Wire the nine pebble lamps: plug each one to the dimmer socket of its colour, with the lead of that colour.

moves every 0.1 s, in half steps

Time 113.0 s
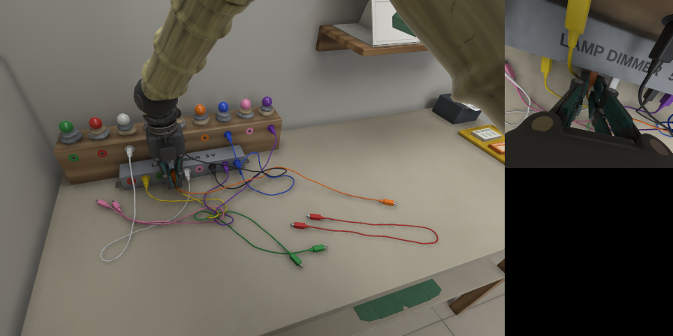C542 R453625383500600499595500531011e515487321

hold
R498500507
R501500502504500501511
R500500500
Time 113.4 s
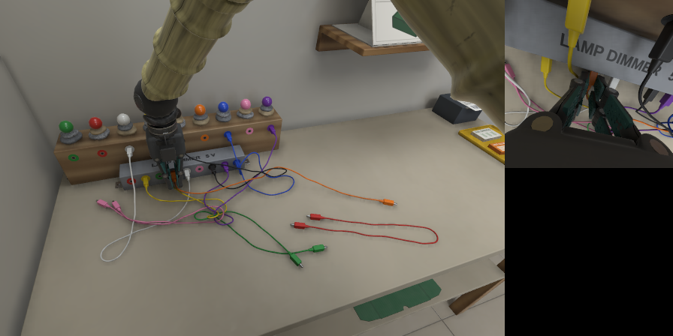C542 R453625384500600500595500531017e515487321

hold
hold
R502496499
R501480498
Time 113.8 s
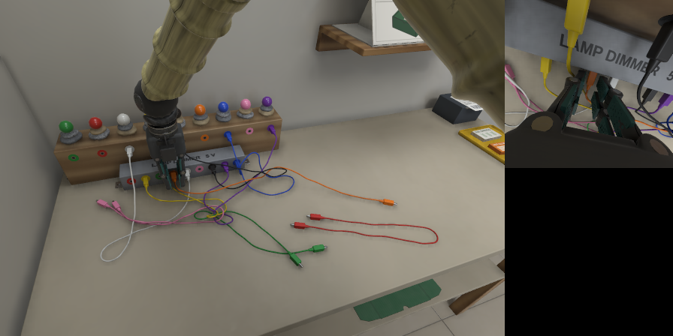C542 R453624384500600501595500531022e515486320

R501458496498500501500
R503432491
R515416487498502501503
R552436478499514498500
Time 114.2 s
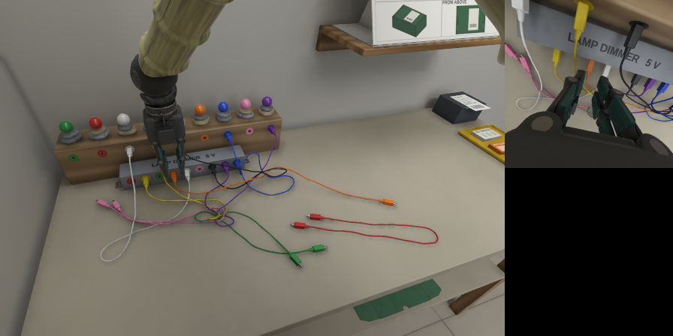C542 R456610381499600500596501529025e519477317

R590466473499528498506
R614490483500542500500e552446485
R624502494500554500505
R625508500498560501500
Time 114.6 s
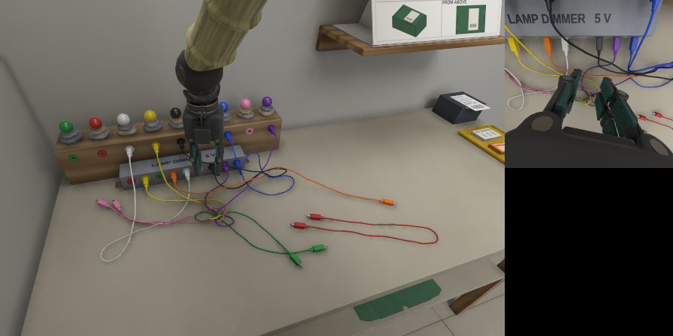C542 R480609378499600500600501496035e529465312

R622506503499560498505
R624506503499560498500
R623504501499558498504
R625506500499558498500
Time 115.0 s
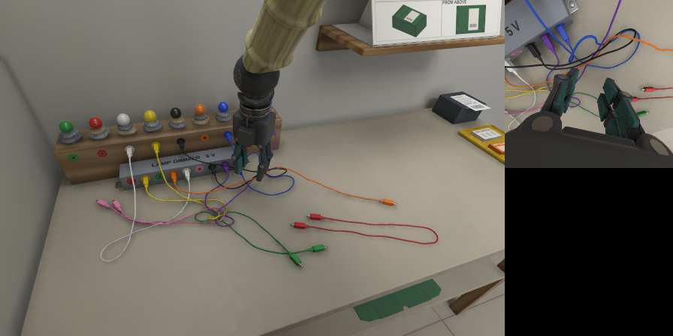C542 R507610379499600500588501453045e538459311

R624506503499560498505
R621506501499560498500
R622506503501560498505
R623506501501558498500
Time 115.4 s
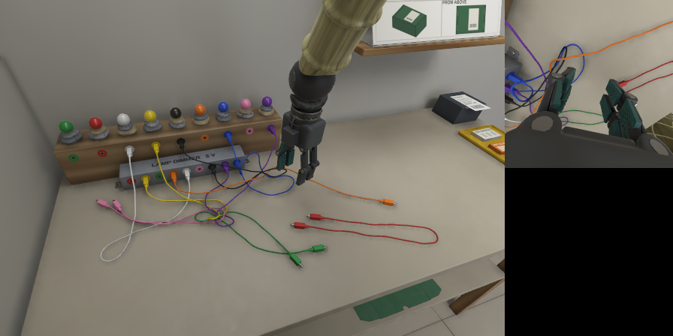C542 R533612379499600500559500419055e545456311

R623506501499558498505
R624504503500560500500
R624506503500560500505
R623506501499560498500e540502515
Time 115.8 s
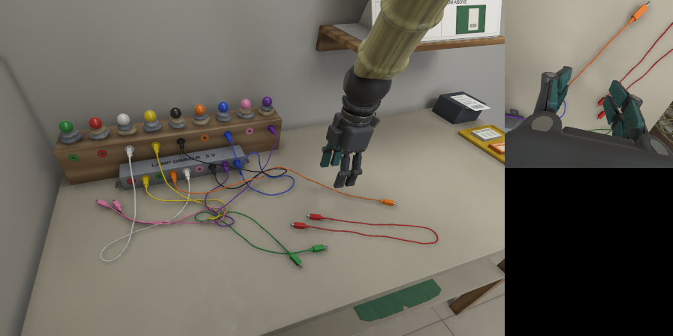C542 R560613380498600500518500402066e554455314

R621506501501558498504
R618506502501556498500
R613504500499554498500
R585504499499540498500
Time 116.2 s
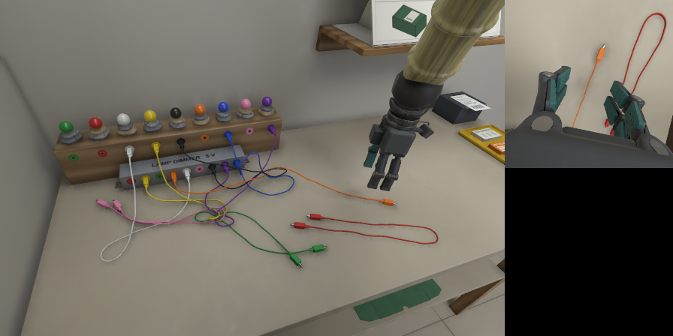C542 R585614380499600500477500403070e563456317

R554502500499526498500
R525500501499514498500
R506498500501504498503
R499498498501500498503
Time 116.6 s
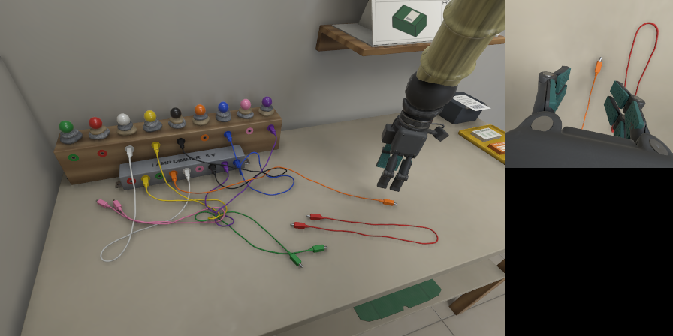C542 R590615381500600500469500405073e565457319

hold
hold
R498500501
hold
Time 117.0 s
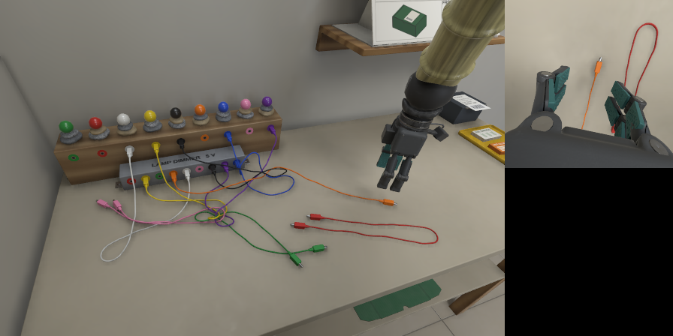C542 R590615381500600500469500405073e564457319

hold
hold
R500516492500496500460
R500536485500494500460
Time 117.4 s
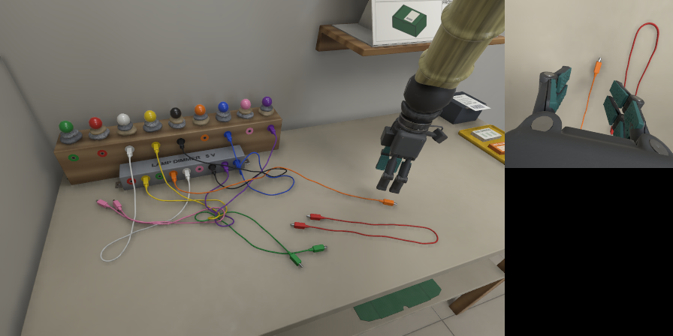C542 R590617379500600500470500404060e565458319

R502558480500492500460
R502568480501492502476
R502562485
R500544494500498500500
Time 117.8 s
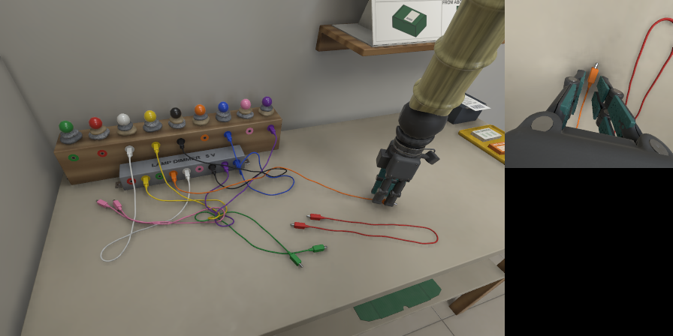C542 R591631376499600500474500403024e571464327

R497522497
hold
hold
R502498499500500500476
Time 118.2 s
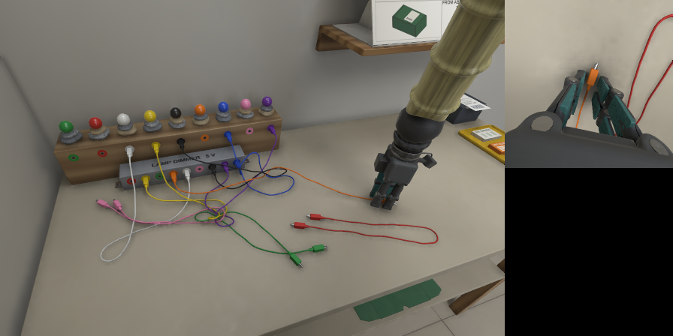C542 R590632376500600500475500403024e571466329

hold
hold
hold
hold
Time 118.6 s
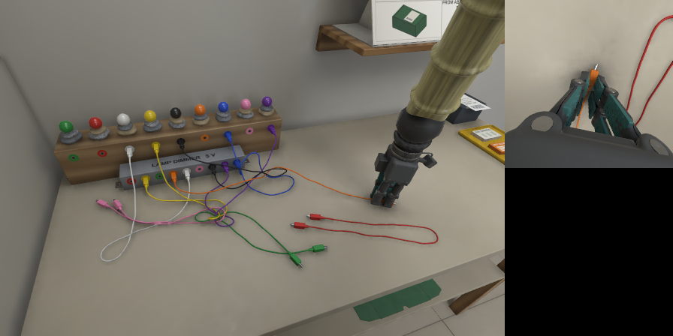C542 R591632376500600500475500403011e571466329

hold
hold
hold
hold
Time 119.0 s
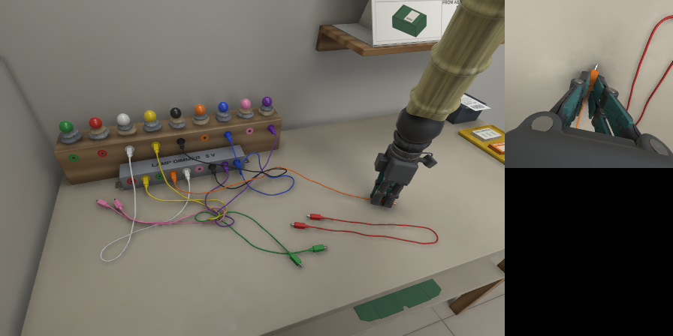C542 R591632376500600500475500403011e571466329

hold
hold
hold
R498478499
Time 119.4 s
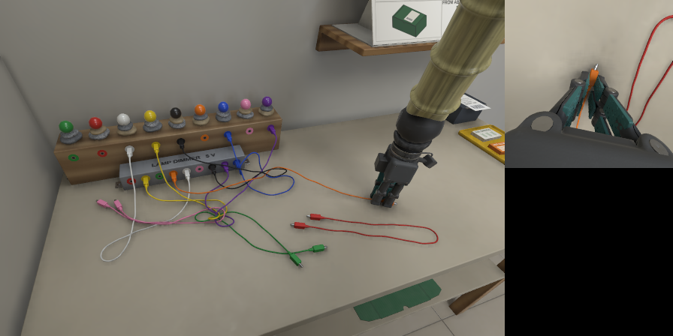C542 R591632376500600500475500403011e571466329

R494454500500498500500
R468432503500484500500
R436426509500466500500
R404446514500450500500e459470460
